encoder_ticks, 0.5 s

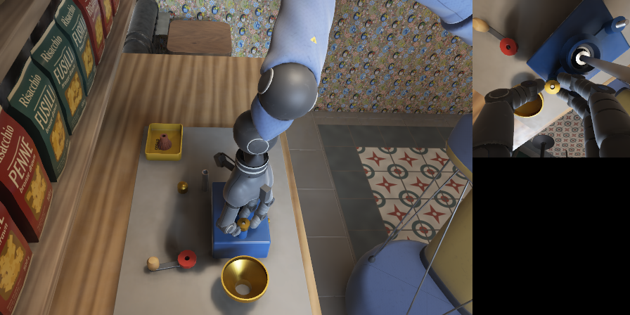R joints 120 20 -126 96 -63 25 -42, 816 -90 135, 0 0 -100, -91 -42 0, 20, tips 0 -22 177, 15 20 178, -15 20 178. Torso joints 590. Camera 1049 344 843, -29 -63 -72, -93 36 7
3415,2281,617,3139,1333,2333,1571,20,0,-22,177,15,20,178,-15,20,178,590

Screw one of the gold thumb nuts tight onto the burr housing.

3379,2303,677,3133,1273,2303,2024,0,0,9,161,15,-2,168,-15,-4,167,590
